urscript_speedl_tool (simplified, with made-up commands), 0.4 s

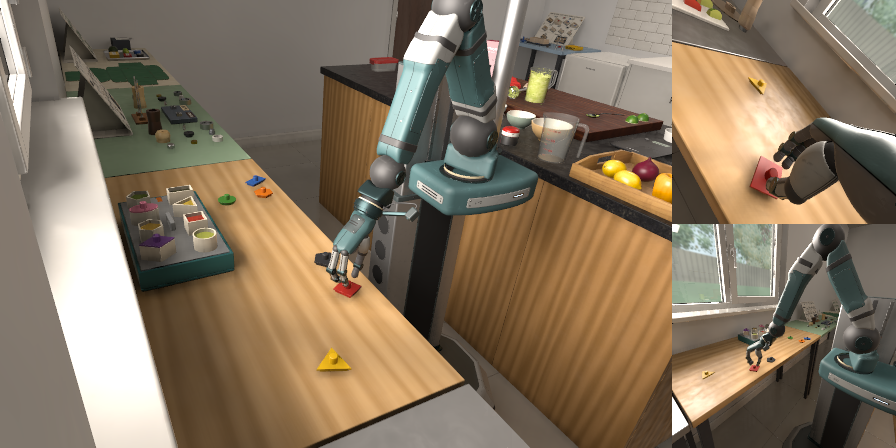R 60 603 863, 0 100 0, -72 0 -69, 22, tips 15 28 124, 24 65 125, 6 66 125. Base. Camera 643, 3 48 88, 100 -5 0

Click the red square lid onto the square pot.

speedl(in_tool([0.001, -0.002, 0.031, 0.00, 0.00, 0.00]), a=5)
rq_move(235)
set_thumb([0.000, 0.009, 0.000])
set_index([0.000, -0.012, 0.000])
set_middle([0.000, -0.009, 0.000])
set_base([0.000, 0.000, 0.000])
